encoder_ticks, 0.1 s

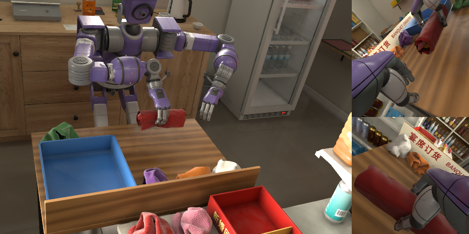R joints 120 23 -88 116 50 -88 88, 496 36 103, 1 3 -100, 99 11 1, 45, tips 20 2 124, 23 62 128, 4 60 129, -13 59 122. L joints 111 85 -86 119 99 -38 -19, 476 259 88, 13 -13 -98, -69 70 -18, 26, tips 15 -26 124, 21 -68 125, 4 -67 125, -13 -68 122. Torso joints 338. Base. Camera 1686 -533 927, -75 40 -52, 38 91 16
3409,2306,1047,3371,2622,1042,3044,45,20,2,124,23,62,128,4,60,129,-13,59,122,3312,3019,1071,3402,3177,1613,1836,26,15,-26,124,21,-68,125,4,-67,125,-13,-68,122,338,0,0,2048

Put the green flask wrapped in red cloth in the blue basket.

3421,2369,1068,3358,2648,1085,2982,30,21,65,105,18,24,111,5,37,117,-12,53,120,3312,3020,1071,3402,3176,1613,1837,26,15,-26,124,21,-68,125,4,-67,125,-13,-68,122,338,0,0,2048
